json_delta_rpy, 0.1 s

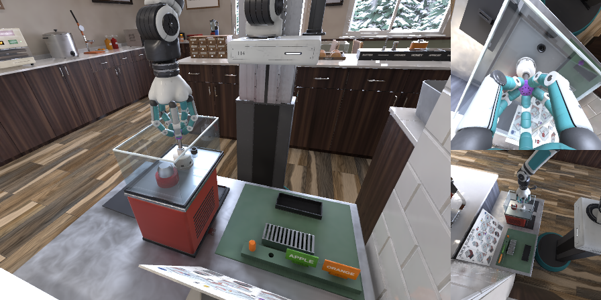R 537 -122 321, 0 0 -100, 31 95 0, 21, tips 0 -18 143, 18 -5 143, 11 15 144, -11 15 143, -17 -5 144. Base. Camera 976 197 576, -79 -32 -53, -35 93 -4

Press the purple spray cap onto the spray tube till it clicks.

{"arm": {"position": {"x": 0.4, "y": -0.1, "z": -0.2}, "grip": 0.04}}
